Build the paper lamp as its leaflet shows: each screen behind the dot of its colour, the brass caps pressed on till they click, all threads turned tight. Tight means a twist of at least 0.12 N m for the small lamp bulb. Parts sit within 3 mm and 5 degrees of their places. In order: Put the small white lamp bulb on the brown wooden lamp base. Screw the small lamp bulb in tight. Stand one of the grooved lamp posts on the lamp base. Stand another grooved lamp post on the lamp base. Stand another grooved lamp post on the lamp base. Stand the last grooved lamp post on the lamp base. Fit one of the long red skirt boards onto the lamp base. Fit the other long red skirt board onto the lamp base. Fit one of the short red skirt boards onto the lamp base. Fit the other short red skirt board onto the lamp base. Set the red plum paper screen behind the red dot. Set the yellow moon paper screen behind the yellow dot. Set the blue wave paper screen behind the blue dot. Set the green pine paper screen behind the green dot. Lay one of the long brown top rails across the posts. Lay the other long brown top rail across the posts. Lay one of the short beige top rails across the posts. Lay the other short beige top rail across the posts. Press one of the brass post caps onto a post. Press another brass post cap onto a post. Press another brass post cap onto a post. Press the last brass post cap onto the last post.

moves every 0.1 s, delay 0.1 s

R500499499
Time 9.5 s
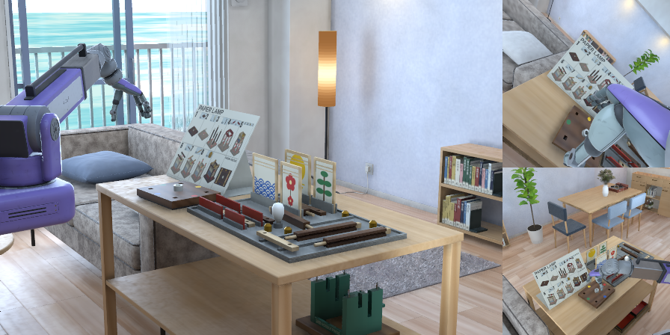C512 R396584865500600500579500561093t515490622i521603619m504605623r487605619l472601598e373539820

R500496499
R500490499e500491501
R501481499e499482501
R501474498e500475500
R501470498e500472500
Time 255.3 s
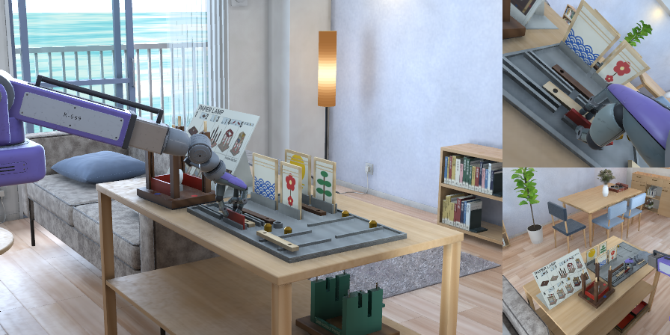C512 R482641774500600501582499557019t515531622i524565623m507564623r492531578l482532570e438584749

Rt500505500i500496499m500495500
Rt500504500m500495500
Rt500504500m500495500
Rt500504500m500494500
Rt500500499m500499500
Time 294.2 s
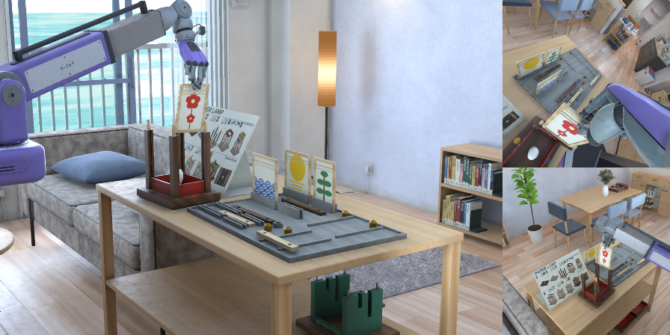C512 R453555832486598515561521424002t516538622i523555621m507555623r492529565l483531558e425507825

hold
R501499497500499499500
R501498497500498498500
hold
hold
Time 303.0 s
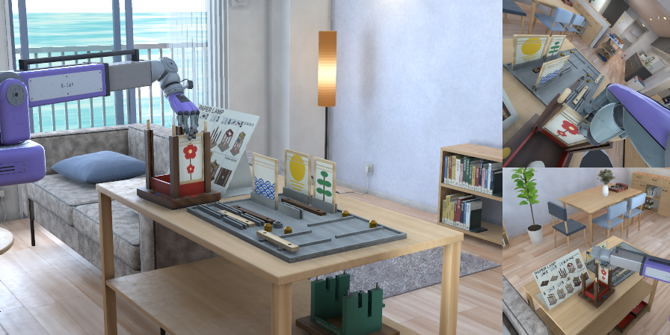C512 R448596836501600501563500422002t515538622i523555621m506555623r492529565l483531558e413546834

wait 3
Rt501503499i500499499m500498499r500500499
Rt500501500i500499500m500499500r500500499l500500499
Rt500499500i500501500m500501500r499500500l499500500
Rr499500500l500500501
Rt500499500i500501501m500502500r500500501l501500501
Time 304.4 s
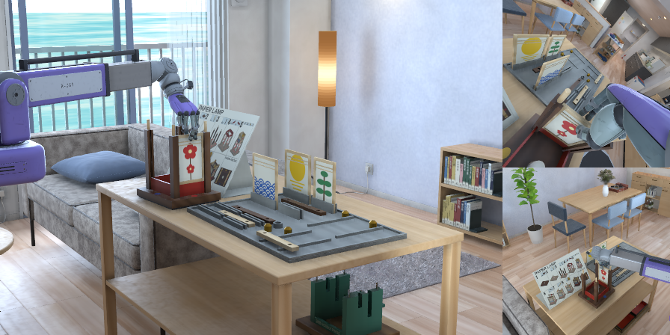C512 R448596836501600501563500422016t515531622i524563623m506563623r492529570l482530562e413546834

Rl500502506
hold
Rl500501502
hold
Rl500500502
hold
R500497499t500499500i500501500m500501500
R500486499i500502500
R500474499m500501500
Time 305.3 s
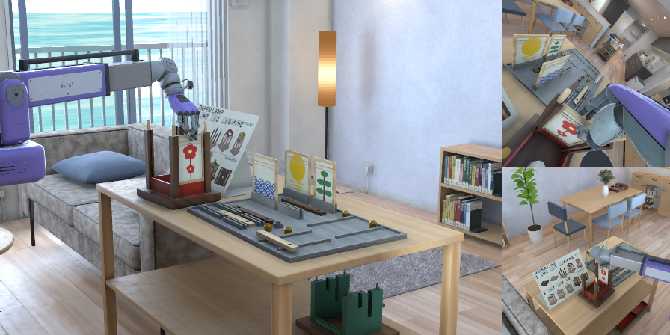C512 R448596836501600501563500422017t515531622i524563623m506564623r491531578l482532570e413546834

R500466498t500499500
R500466498
R500477498
hold
R500498499
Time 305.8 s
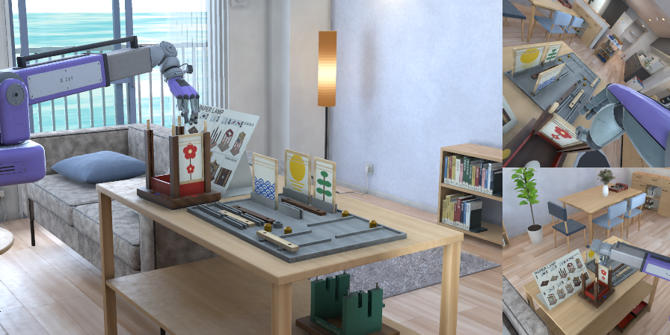C512 R448582836501600501563500422020t515530622i524565623m506565623r491531578l482532570e413535834

hold
hold
B501498500
B503490500
B507478499
B511467499
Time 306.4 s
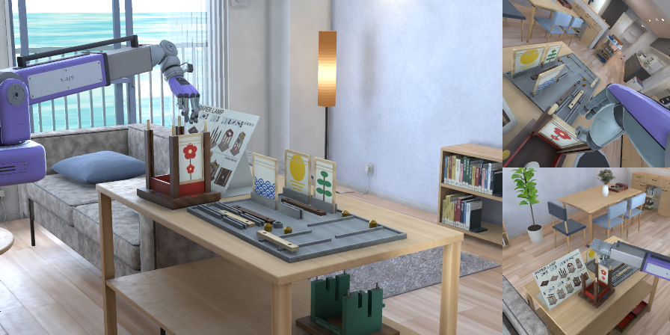C512 R449582836501600501563500422020t515530622i524565623m506565623r491531578l482532570e414534833

B514457499
B516449498
B519442498
B520438498
R500499499 B520438498
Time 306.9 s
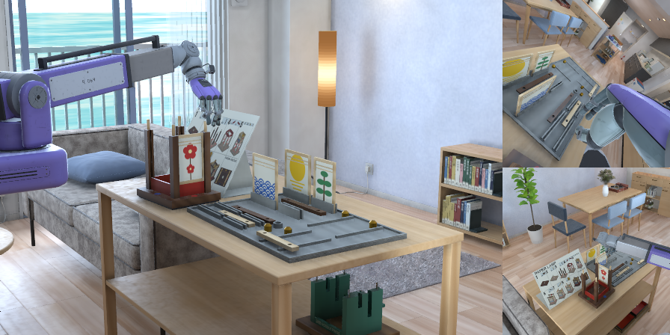C512 R470582819501600501563500422020t515530622i524565623m506565623r491531578l482532570e435534817

B520439498
B519442498
B517448498
B514455498
B511464498
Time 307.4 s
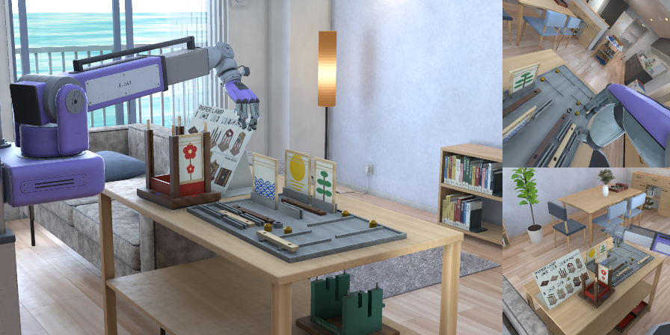C512 R497582797501600501562500422020t515530622i524565623m506565623r491531578l482532570e461534796

B508475499
B504488500
hold
hold
hold
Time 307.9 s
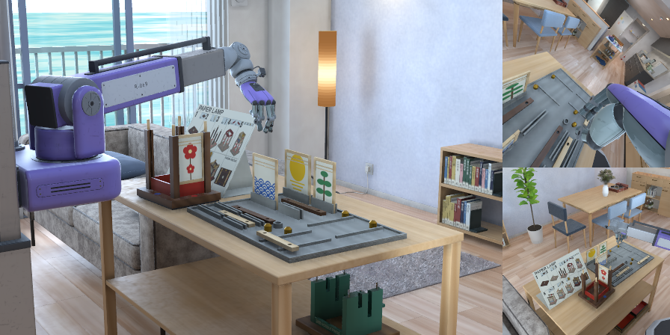C512 R506582789501600501562500421020t515530622i524565623m506565623r491531578l482532570e470534788

hold
hold
hold
R504501505500494500500
R508503513500488500500
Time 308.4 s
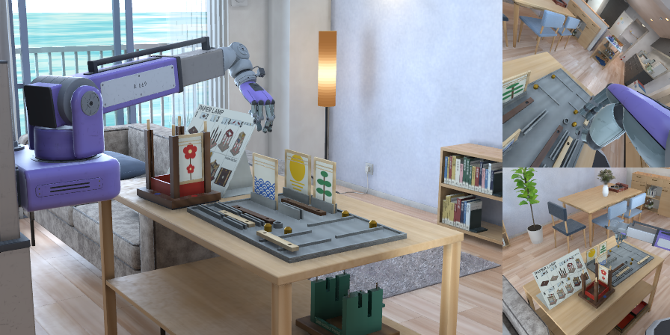C512 R506582789501600501562500421020t515530622i524565623m506565623r491531578l482532570e470534788

R511505519500484500500
R511505520500482500500
R512506521500480500500
R513506522501480500500
R514506524501479500500
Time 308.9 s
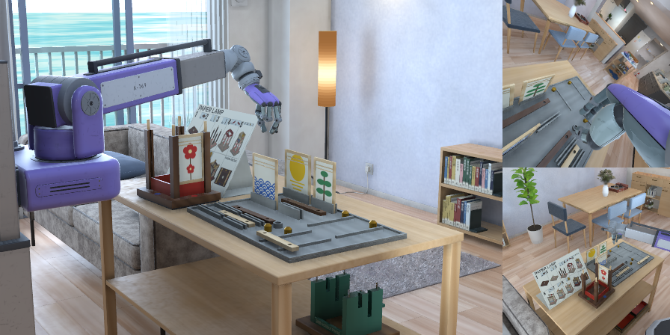C512 R511585798500600500580500440020t515530622i524565623m506565623r491531578l482532570e471536791

R514506524501479500500
R513506523501479499500
R513506523501479499500
R513506523501479500500
R514506523501479500500
